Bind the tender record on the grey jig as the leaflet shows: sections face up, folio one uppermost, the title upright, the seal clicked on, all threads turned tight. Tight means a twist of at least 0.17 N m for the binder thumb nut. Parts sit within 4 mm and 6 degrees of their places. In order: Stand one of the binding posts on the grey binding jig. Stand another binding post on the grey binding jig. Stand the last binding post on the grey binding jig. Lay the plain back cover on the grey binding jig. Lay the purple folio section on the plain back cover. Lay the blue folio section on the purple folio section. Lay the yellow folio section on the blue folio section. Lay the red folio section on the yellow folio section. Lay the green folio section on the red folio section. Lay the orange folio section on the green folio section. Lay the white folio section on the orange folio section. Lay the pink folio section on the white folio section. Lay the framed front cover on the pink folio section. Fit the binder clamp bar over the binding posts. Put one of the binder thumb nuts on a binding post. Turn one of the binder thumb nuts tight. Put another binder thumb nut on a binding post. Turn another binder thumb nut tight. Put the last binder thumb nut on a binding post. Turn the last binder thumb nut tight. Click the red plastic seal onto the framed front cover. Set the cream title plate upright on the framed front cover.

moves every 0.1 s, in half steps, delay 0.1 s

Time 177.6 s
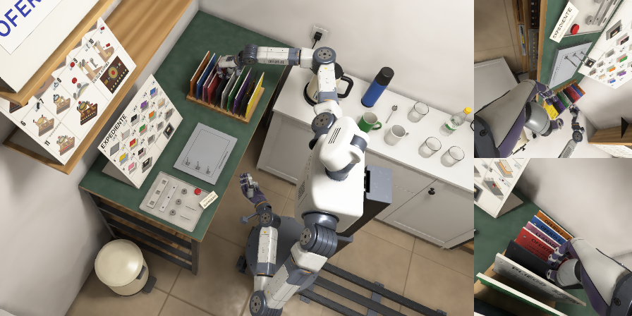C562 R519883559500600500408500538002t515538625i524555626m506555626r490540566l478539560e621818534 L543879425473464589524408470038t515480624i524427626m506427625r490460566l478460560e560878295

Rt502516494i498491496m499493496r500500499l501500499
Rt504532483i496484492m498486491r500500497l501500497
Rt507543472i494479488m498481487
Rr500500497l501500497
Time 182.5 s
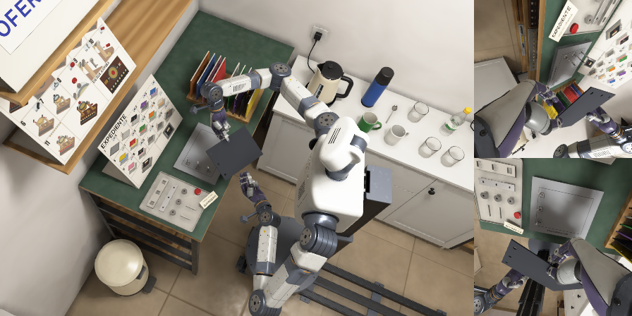C562 R521862458557539428475592531000t515541624i523553626m506553625r490543556l478542551e574832521 L543878426472464589524407470028t515475624i524432626m506431625r490460566l478460560e558879298

L492484532t500496500i500506500m500505500
L490488528t500496500i500507500m500505500
L494492522t500496500i500507500m500505500
L496494514t500496500i500507500m500505500
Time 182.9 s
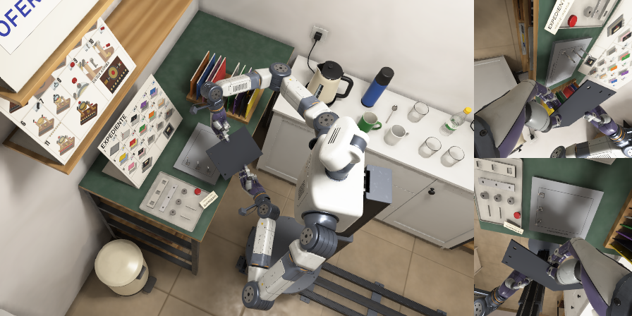C562 R521862458557539428475592530000t515541624i523553626m506553625r490543556l478542551e574832521 L541875433471466590522407472016t515470625i524440626m506437625r490460566l478460560e553880305

L498496508t500495500i500507499m500505500
L499498503t500495500i500507499m500505500
Lt500495500m500505500
Lt500495500m500505500
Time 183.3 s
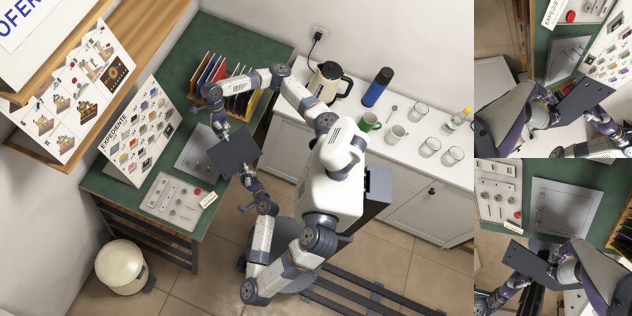C562 R521862458557539428475592530000t515541624i523553626m506553625r490543556l478542551e574832521 L540875434471466590522407472005t515465625i524447625m506443625r490460566l478460560e552880306

Lt500499500i500501500m500503500
Lt502483493i497509496m500506496r500500499l501500499
Lt504468484i495517492m499513492r500500497l501500497
Lt506458474i493523488m498518488
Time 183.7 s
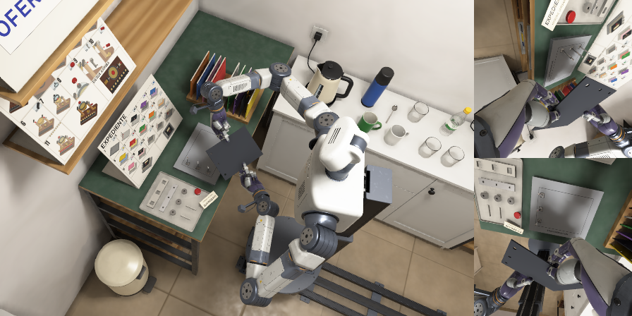C562 R521862458557539428475592530000t515541624i523553626m506553625r490543556l478542551e575832521 L540875434471466590522407472000t515461624i523448625m506448624r490460565l479460558e552880306

Lt506460475r500500497l501500497
Li493524487m498518488r500500497
Rt503531484i496481491m499486492 Lr500500497l500500498
Rt501511496i499493498m500495498 Lr500500497l500500498
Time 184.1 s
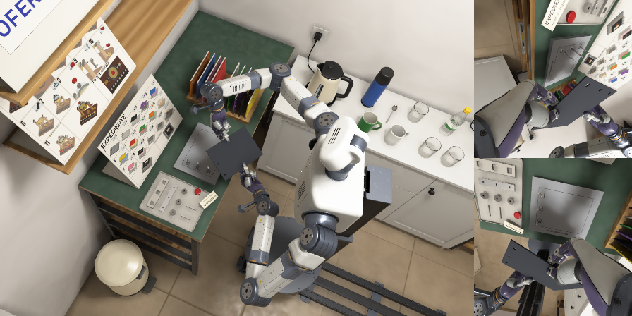C562 R521862458557539428475592530000t515541624i523553626m506553625r490543556l478542551e575832521 L540875434471466590522407472000t515460624i524449626m506448624r490460561l479460556e552880306

Rt500499500i500501500m499501500
Rt500497500i500503500m498503500 Lr500499497l500499498
Rt500496500i500506500m500505500
Rt500496500i500506500m500505500r500499504l500499504
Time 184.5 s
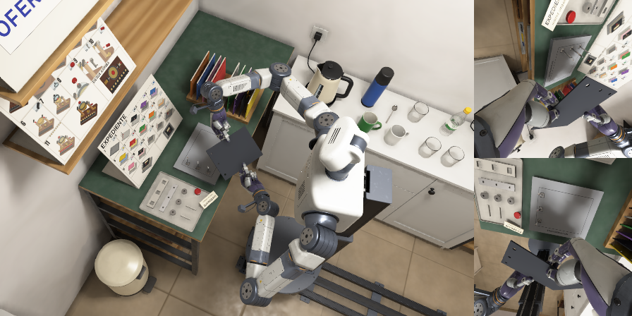C562 R521862458557539428475592530004t515537624i523556626m506556625r490543556l478542551e575832521 L540875434471466590522407472000t515460623i524449626m506448624r490459558l479459553e552880306

Rl500499503 Lm498518489r499499499l500499498
Ri500501500m500501500r500498506l501498505
Rr500499503l500500503
R496498502l500500503 Lr500499499
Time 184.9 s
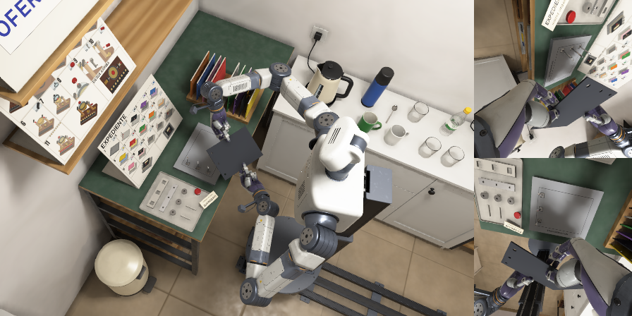C562 R521862458557539428475592530010t515534624i523560626m506559625r490541561l479540555e574832521 L540875434471466590522407472000t515460624i524449626m507448624r490459557l478459551e552880306

R493496508r500500502l500500503
R487490518l500500502
R484486534501500502500r500500502
R491484555508496510500r500500502l501499501
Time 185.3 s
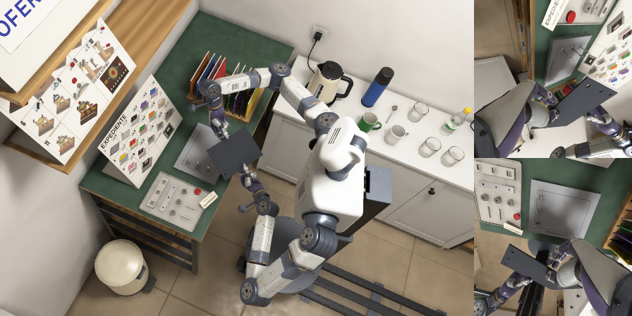C562 R519860462557539428475592530010t515534624i523559626m506559625r490541564l478540558e574831521 L540875434471466590522407472000t515460624i524449626m507448624r490458556l478458551e552880306

R503484576515490519500r500500502l501499501 L499500503500498500500
R520486599523486529500 L495502507498496496500
R535490615527484538500 L489506517494492494500
R545496624531482540500 L474512537489484488500
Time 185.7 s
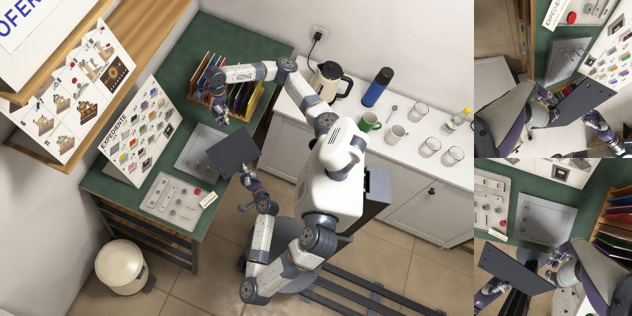C562 R521858479554557438458582539010t515534624i523559626m506559625r490541565l479539559e580828525 L539875435469468589521406474000t515460624i524449626m507448624r490458556l478458551e552880307

R546502625531480540500 L462520555485476481500
R546510625532480542500 L448524567482468476500e494522615
R544514622532482542500 L443526575478466473500e499516628
R545518621531482540500 L444528576478466473500
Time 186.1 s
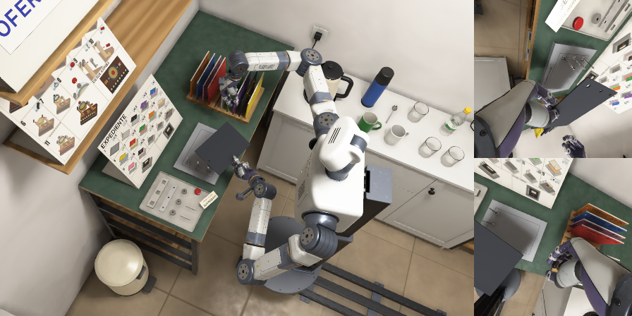C562 R530861508539584462430554547010t515534624i523559626m506559625r490541565l479539559e605821533 L529881447448485584510401488000t515460623i524449626m507448624r490458556l478458551e549884325

R546524618531482540500 L448528572479466475500
R545530621531482540500 L456526558483472477500e493486604
R544534615530482538500 L468524542489480483500e479474571
R536538594525486534500e576462477 L480522522492488490500e474474537
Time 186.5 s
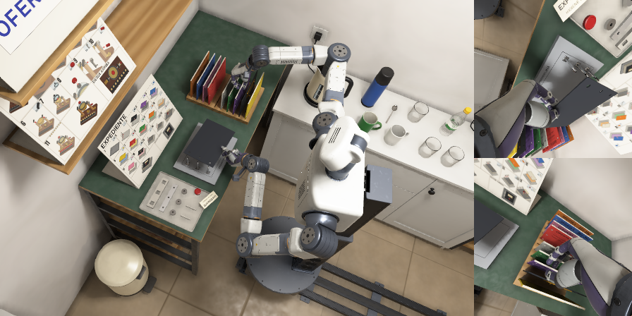C562 R539868538513599490411516543010t515534624i523559626m506559625r490541566l479539559e637806531 L517888462429507570492400503000t515460623i524449626m507448624r490458556l478458551e547882354

R528540572519490526500 L491514509e481482515
R516534542511494517500 L496510502e492492502
R508524519 L498502501500500500500
R500512504501500502500
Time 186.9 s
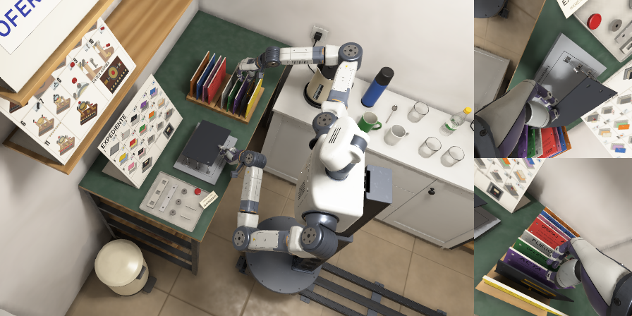C562 R543874549500600499408500538010t515534624i523559626m506559625r490541566l479539559e644803528 L516890463428510568490401504000t515460624i524449626m507448624r490458556l478458551e545879356

hold
R500500500
hold
Lt506461476i492525486r500499499
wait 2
R498504501 L500504500e495496498
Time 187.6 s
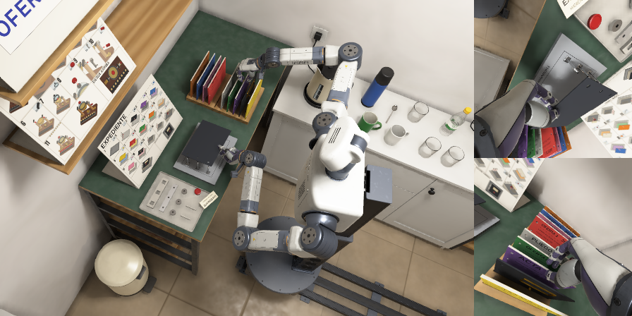C562 R543875549500600500408500539010t515534624i523559626m506559625r490541566l479539559e644803528 L516890463428510568490401504000t515460624i524449625m507448624r490457556l478458551e545879356

R498510501 L500508500502500499500e489492497
R498518501 L500514500501498497500e488494495
R498524501 L500518500503498496500m498517490e489494497
R498526501 L500518500503498496500e491494496
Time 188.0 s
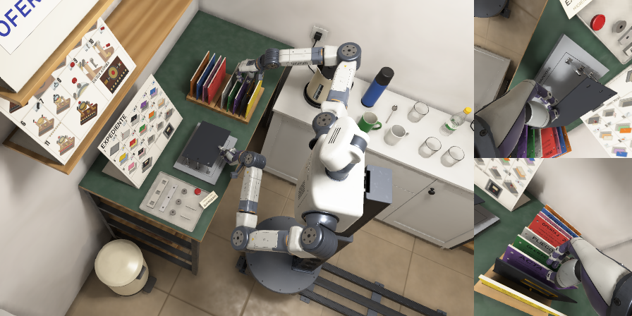C562 R542878549500600499408500539010t515534624i523559626m506559625r490541566l479539559e643804529 L516893463427511568489401503000t515460624i524449625m507448624r490457556l478458551e543878356

R497526499 L500516500e491492496
R499522498 L500514500e490492499
R500514500 L500514500e490492499
R501506502 L500516500e495496498
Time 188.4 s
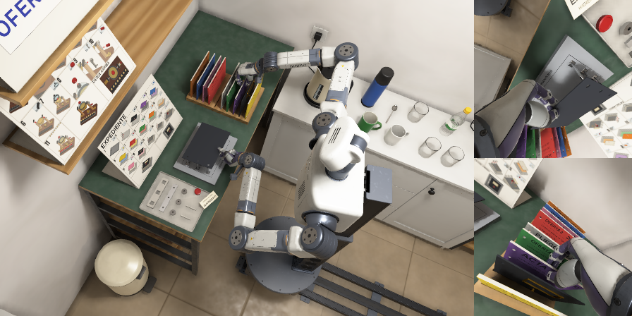C562 R542883549500600499408500539010t515534624i523559626m506559625r490541566l479539559e641805529 L516897463427511567487401502000t515460624i524449626m505448624r490457556l478458551e541876355

L500520500
L500520500
L500520500
L500520500501500497500
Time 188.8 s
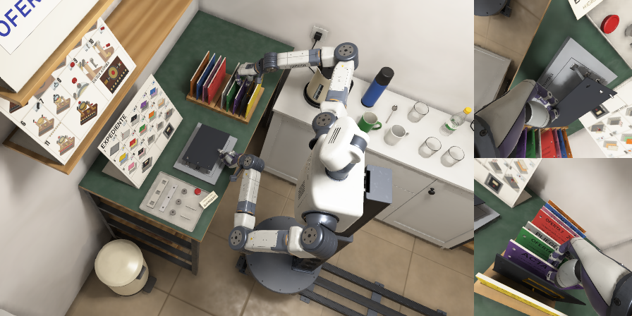C562 R542883549500600500408500539010t515534624i523559626m506559625r490541566l479539559e641805529 L516901463427511567487401502000t515460624i524449626m505448624r490457556l478458551e541877354

L500518500499500494500
L498514501495500491500
L498512501492500486500
L498512501490500482500e483482511
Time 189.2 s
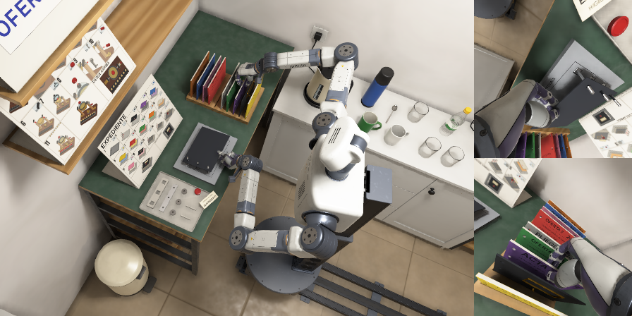C562 R542883549500600500408500539010t515534624i523559626m506559625r490541566l479539559e641805529 L516904463428516567482402504000t515460624i524449625m505448624r490457556l478458551e541877355

L498510501490500482500e473472513
L498508501491502487500e474472510
L500506500492502490500e480478509
hold
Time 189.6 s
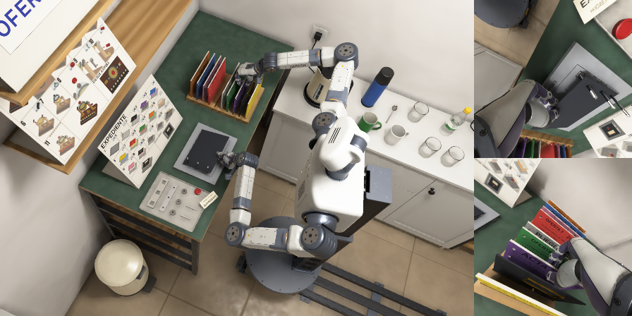C562 R542883549500600500408500539010t515534624i523559626m506559625r490541566l479539559e641805529 L515907463431529566471405511000t515460624i524449626m505448624r490457556l478458551e537872357

hold
Lt506461477i492526485m499517490
hold
hold
hold
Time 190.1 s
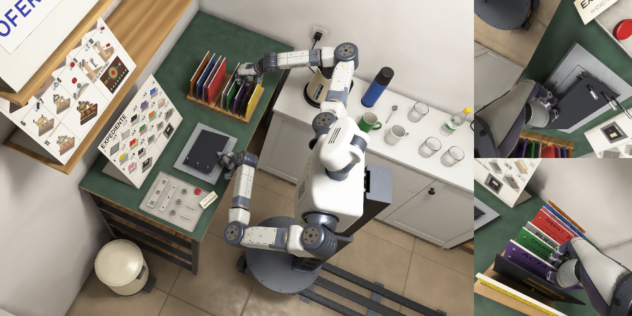C562 R542883549500600500408500539010t515534624i523559626m506559625r490541566l479539559e641805529 L516907463431530566470405512000t515460624i524449625m506448624r490457556l478458551e536871358

hold
Rt500505500i501494499m500495500 Lt503479491i496514494m499509496
Lt500499500i500501500m500501500e490488503
Rt500505500i500494500m500495500 Lt500502500i500498500m500498500
Rt501500500i499500500m500495500 L497498499t500503499i500495500m500496499
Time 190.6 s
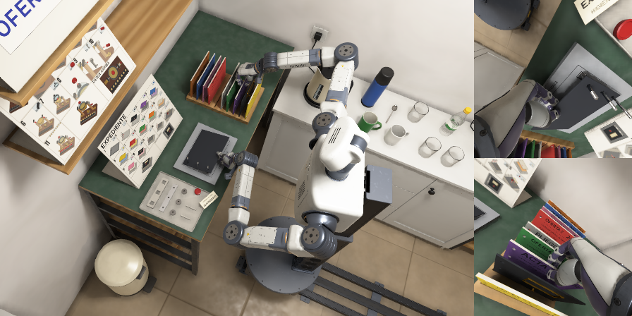C562 R542883549500600500408500539003t515537625i524555626m506555626r490541566l479539559e641805529 L515907463431530566470405512000t515462624i525448626m507447625r490457556l478458551e534870358

Rt502516494i498493497m500493496r500500499l500500499 Lt500509499i501486500m500489499r500501502l500501501
Rt504533484i496486493m499487492r500500497l500500497 L500500500t500520500i500480499m500479500r500502506l500502505
Rt507543473i495480489m498481487 L502504499497500499500t500515501i499483499m500475500r500501504l500501504
Rt506541474r500500497l501501497 Li499491500m499475501r500503504l501502504
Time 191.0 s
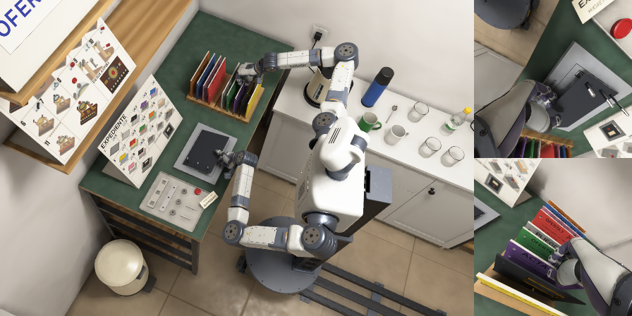C562 R542883549500600500408500539000t515540624i523553625m507554625r490541563l479539557e641805529 L515905464431530566470405512030t515478624i525429625m507437623r490459560l478460555e534869358

Ri496479489m498480487r500500497l501501498 Li499498500m499477500r500502504l501501504
Rt506540475l501501498 Lm499478500l501500504
Rr500500497l500500498 Lm499478501
Lm499478501r500499502
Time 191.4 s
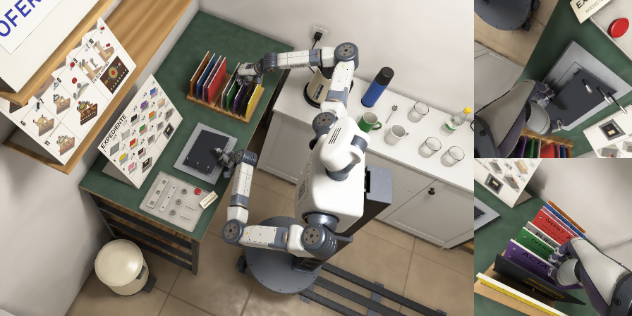C562 R542883549500600500408500539000t515540624i523554625m506554625r490541560l479540554e641805529 L515905464432532566469406513037t515480624i524427625m505429623r490461564l479461559e534868358

R498500501r500501497l500500498 L502518499m500480501l500500501
L502516499e495496496
L505516497m500481501e493494495
R499498503r499501499l500501499 L511514494m500482501
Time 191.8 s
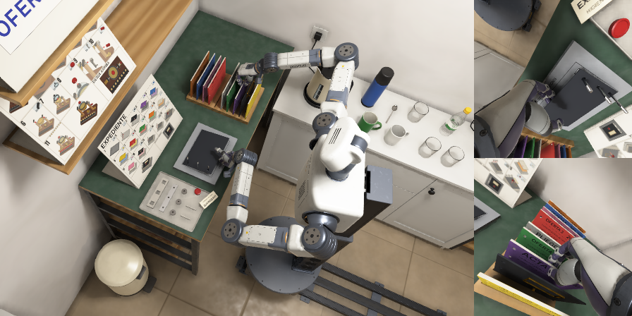C562 R542883549500600500408500539000t515540624i523554625m506554625r491541557l479540552e641805529 L515904464432532566469406513039t515480624i524427625m506425624r490460566l479461560e533867359

R498488501 L518514490m501483501
R500474500 L528512485m501484500
R500450500 L533508482m501485500
R500422500 L536500483m501486500
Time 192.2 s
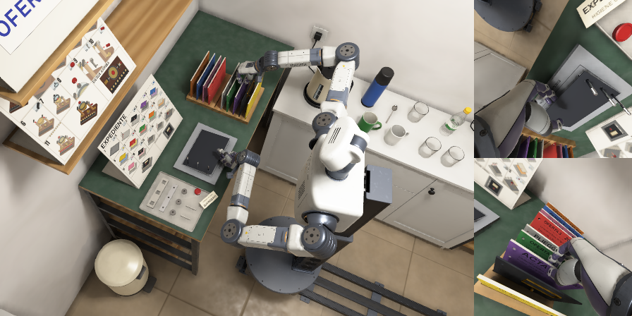C562 R542879549500600500408500539000t515540624i523554625m506554625r490542557l478541552e642804529 L519904462431532566469406513040t515480624i524426625m506424625r490460566l479461560e532867358

R500396500 L534486484501500502500m501488501
R501378502 L529464486m501499501
R498380492498500496500 L523446480504504507500m500511500
R494390476493504492500e488512507 L523438467509510513500m499514500
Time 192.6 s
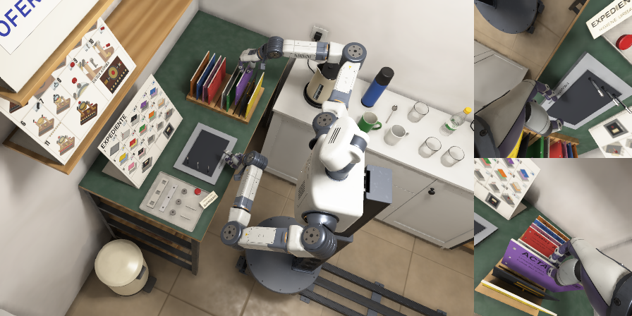C562 R542856549500600500408500539000t515540623i523554625m506554625r490542557l478541552e646802527 L526899459431530566470405512045t515480624i524427625m507414626r490460566l479461560e532868356

R483418448487508484500e461524517 L526442443517518523500e491506425
R473450417480512477500e430534527 L534450416526526536500e498514380
R468482395477514470500t505540476r500501499l500501499 L541464396533534544500m500502499e506508344
R465504382474516464500 L544474385537538546500
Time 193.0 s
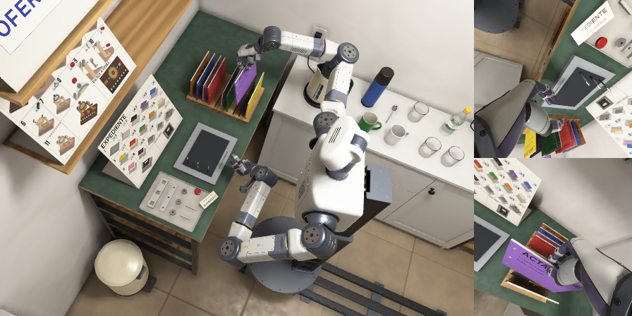C562 R539841535512599488412516544000t515540623i523554625m506554625r490542557l478541552e639806530 L532886445439506579492400501039t515480624i524427625m506426626r490460566l479461560e530868340

R463520379473518462500 L545484394537538546500
R463530379471518463500 L541490412532534542500
R465538378471518463500 L531496440524528532500
R466540379473518462500 L515496478513518520500
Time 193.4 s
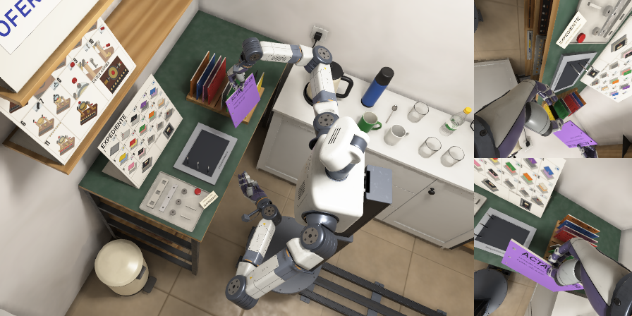C562 R533845508534588466426548548000t514540623i523554625m506554625r490543556l478542551e614817534 L542881424465470589519405475038t515480624i524427625m506427625r490460566l479461560e538866304

R467540381473518462500 L504496503506508511500
R464540380471518463500e408524477 L498496513
R467540381472518465500e420518475 L497498511
R471536384473516467500 L497498504
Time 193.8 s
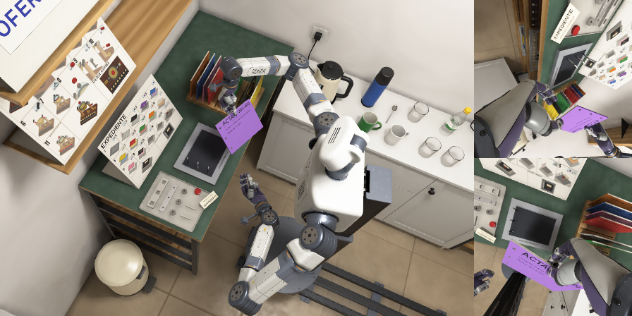C562 R526853478550564442452577543000t514540623i523554625m506554625r490543556l478542551e587826528 L543880425472464589524408470038t515480624i524427625m506427625r490460566l479461560e540866300

R476538393475514470500
R478538414479512475500
R485532444486510483500
R493522474493506492500
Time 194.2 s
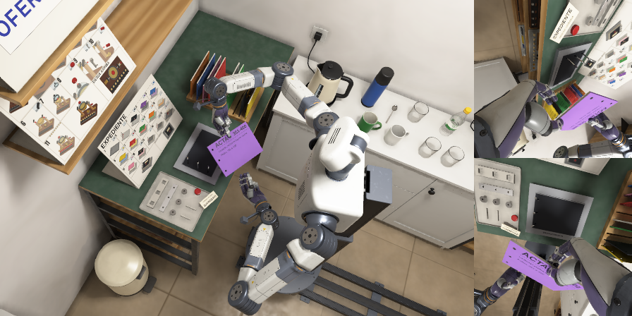C562 R522860460555545430471589534000t514540623i523554625m506554625r490543556l478542551e577832523 L543880425472464589524408470038t515480624i524427625m506427625r490460566l479461560e540866300

R500512491
hold
R500500500
hold
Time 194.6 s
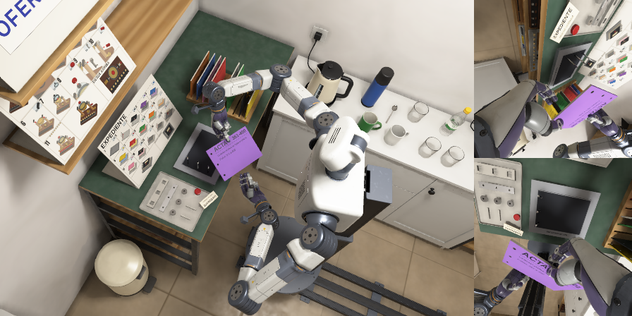C562 R521862457555543428473590533000t514540623i523554625m506554625r490543556l478542551e575834521 L543880425472464589524408470038t515480624i524427625m506427625r490460566l479461560e540866300

hold
hold
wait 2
L497498506503502501500t500495500i500504500m500504500
L492496515504502503500
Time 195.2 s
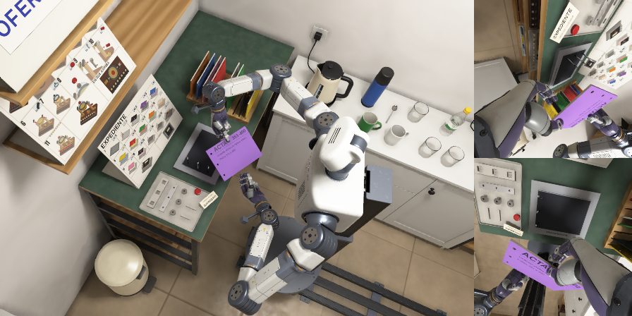C562 R521862457555543428473590533000t514540623i523554625m506554625r490543556l478542551e575834521 L543880425473463589524408469036t515479624i524428625m506428625r490460566l479461560e540866300

L490494524504500503500i500504500m500504500
Rt505539477i496479490m499479487 L489492529504500503500t500496500i500504500m500504500
L489490531t500496500i500504500m500504500
R500500500497500499500 L492490527t500496500i500504500m500504500
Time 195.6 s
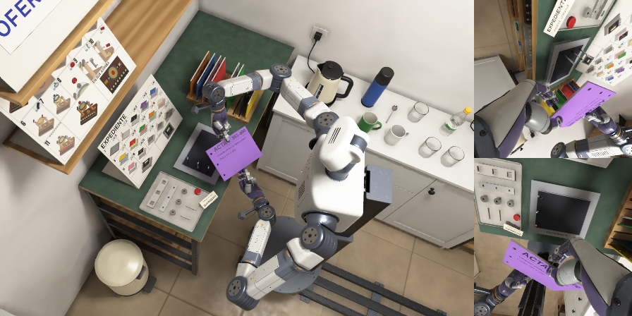C562 R521862458555543428473590533000t514540624i523554625m505554625r490543556l478542551e575834521 L541878431474460588526409467025t515473624i524433625m506433625r490460566l479461560e538867305

L494492519t500496500i500504500m500504500
L496494514t499496500i500504500m500504500
Lt499496500i500504500m500504500
Lt500496500i500504500m500504500
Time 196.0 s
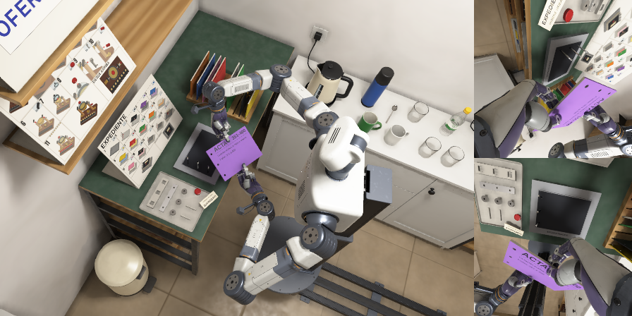C562 R521862458555542428473591532000t514540624i523554625m505554625r490543556l478542551e575834521 L539877434474460588526409467016t515469624i524438625m506438625r490460566l479461560e536867308

L500498500t500495500i500504500m500504500
Lt500495500i500505500m500504500
Lt500495500i500505500m500504500
Lt500495500i500505500m500504500
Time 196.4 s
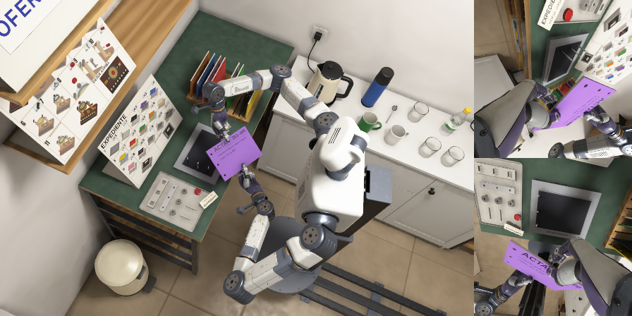C562 R521862458555542428473591533000t514540624i523554625m505554625r490543556l478542551e575834521 L539876434474461588526409467006t515463625i524443625m506443625r490460566l479461560e536867309

Lt500495500i500505500m500504500
Lt500498499i500501499m501500500
Lt502482493i498508496m500507496r500500499l500500499
L500500500t504466482i496516492m499514491r500500497l500500497
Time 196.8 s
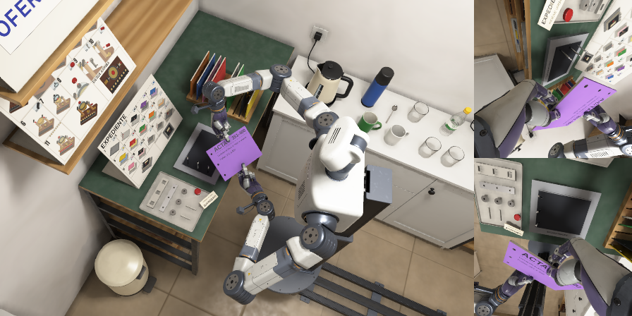C562 R521862458555542428473591532000t514540624i523553625m505554625r490543556l478542551e575834521 L539876434474461588526409467001t515461625i524445625m507445625r490460565l479461560e536867309

Rt503531484i497484492m499484490 Lt506457474i494522489m498520488l501500497
Rt500511496i499495498m500494497 Lt506459474r500500497
Rt500499500i500501500m499501500 Lt506459474m496520488r500500497l501499498
Rt500497500i500504500m499503500 Ll500500498
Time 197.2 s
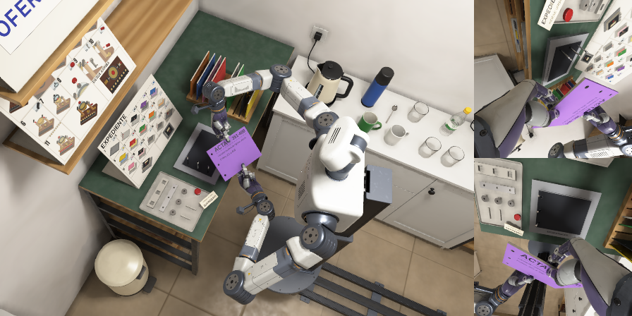C562 R521862457555542428473591532001t514538624i523554625m506555625r490543556l478542551e575834521 L539876434474461588526409467000t515459624i525446625m506445625r490460562l479460556e536867309

Rt500497500i500504500m499504500 Lr500500497l500500498
Li493522489l500500498
Lr500499497l500499498
Ri500501500m500501500r500499502l500499501
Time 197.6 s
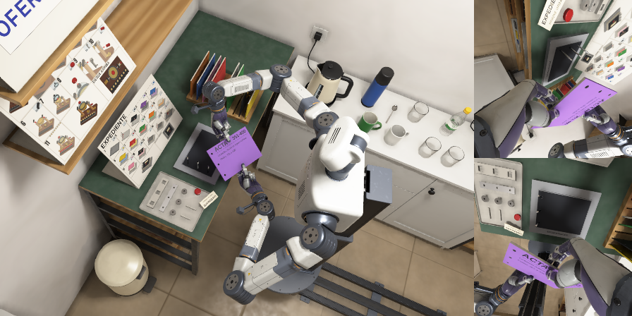C562 R521862458555542428473591532008t514535624i523558625m505558625r490543556l478542551e575834521 L539876434474461588526409467000t515459624i525446625m506445624r490460558l479460553e536867309

Rt501499500i500501500m501501500r500498506l501497503 Ll500499498
R499498503r500500505l501498506
R497496506r500499503l500499504 Lt508459475r499499499
R490492515r500500502l500500502
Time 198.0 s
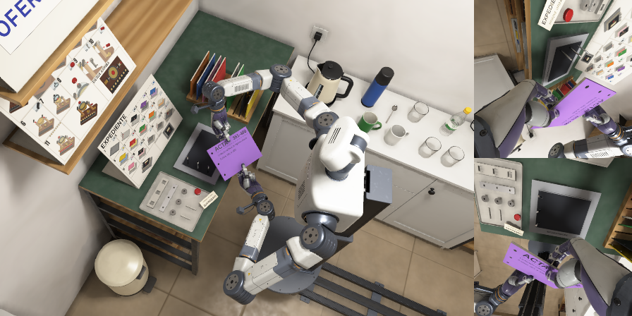C562 R521862458555542428473591532010t515535624i523559625m506559625r490542561l478540556e575834521 L539876434474461588526409467000t515459624i524446625m506445624r490459557l478459552e536867309

R484488525503500501500r500500502l500500502
R478484544506498506500r500500502e497468506 Li494522488r500498499l500499499
R475484564508494511500r500500502e504460511 L499500503500498500500
R476486586514490517500r500500502l501500502e512464514 L494504510497494495500
